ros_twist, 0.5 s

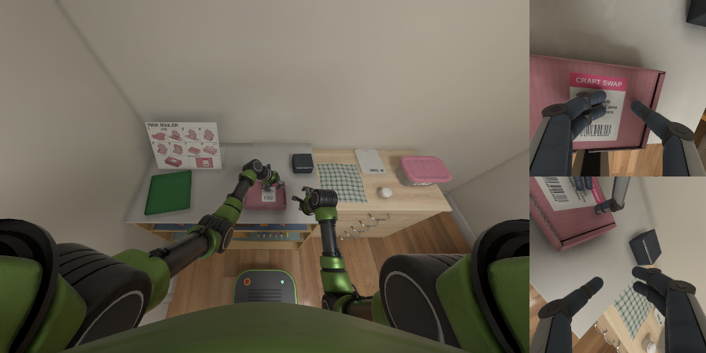R 498 -195 1024, 72 1 -70, 66 -32 68, 40, tips 0 -29 145, 12 28 147, -12 28 146. L 587 -48 949, 7 -15 -99, 3 -99 16, 34, tips 0 27 146, 12 -24 145, -12 -23 145. Base. Head 0 57. Camera 100 1 1825, 54 0 -84, 0 -100 0

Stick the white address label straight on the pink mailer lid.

right_twist: {linear: {x: 0.000, y: -0.002, z: 0.001}, angular: {x: 0.00, y: 0.00, z: 0.00}}
right_gripper: {position: 0.040}
right_thumb: {thumb_x: 0.000, thumb_y: 0.000, thumb_z: 0.000}
right_index: {index_x: 0.000, index_y: 0.000, index_z: 0.000}
right_middle: {middle_x: 0.000, middle_y: 0.000, middle_z: 0.000}
left_twist: {linear: {x: 0.002, y: 0.000, z: 0.000}, angular: {x: 0.00, y: 0.16, z: -0.01}}
left_gripper: {position: 0.038}
left_thumb: {thumb_x: 0.000, thumb_y: 0.000, thumb_z: 0.000}
left_index: {index_x: 0.000, index_y: -0.004, index_z: 0.001}
left_middle: {middle_x: 0.000, middle_y: -0.007, middle_z: 0.004}
cmd_vel: {linear: {x: 0.000, y: 0.000}, angular: {z: 0.000}}
head: {pan: 0.00, tilt: 0.00}
